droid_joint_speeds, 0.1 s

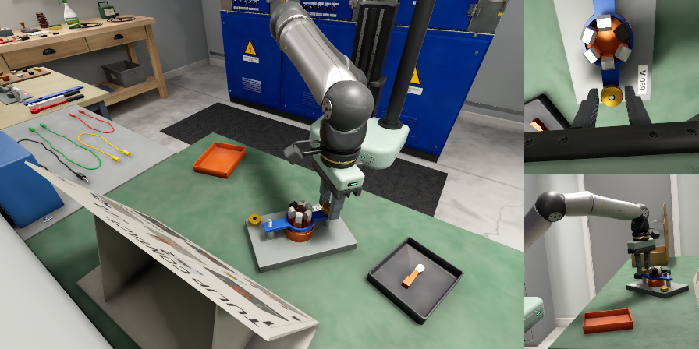R joints 19 51 68 84 -48 77 -91, 585 193 76, 0 0 -100, -62 -79 0, 34. Torso joints 440. Camera 993 332 486, -63 -48 -62, -59 80 -2

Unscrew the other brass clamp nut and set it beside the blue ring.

[-0.19, -0.26, -0.49, -0.02, 0.40, -0.22, 1.98, 0.69, 0.000]
